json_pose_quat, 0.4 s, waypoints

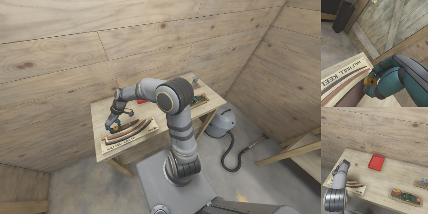R 390 225 998, 1 0 -100, -22 97 0, 21, tips 12 21 104, 18 55 106, 3 54 105. Base. Camera 8 125 1554, 57 -28 -77, -44 -90 0
{"arm": {"position": [0.390, 0.225, 0.998], "rotation": [0.005, -0.112, 0.994, 0.001], "gripper": 0.021, "thumb": [0.012, 0.021, 0.104], "index": [0.018, 0.055, 0.106], "middle": [0.003, 0.054, 0.105]}, "base": [0.000, 0.000, 0.000]}

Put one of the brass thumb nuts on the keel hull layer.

{"arm": {"position": [0.390, 0.225, 0.999], "gripper": 0.023, "thumb": [0.012, 0.020, 0.105], "index": [0.018, 0.057, 0.106], "middle": [0.003, 0.057, 0.105]}, "base": [0.000, 0.001, 0.000]}
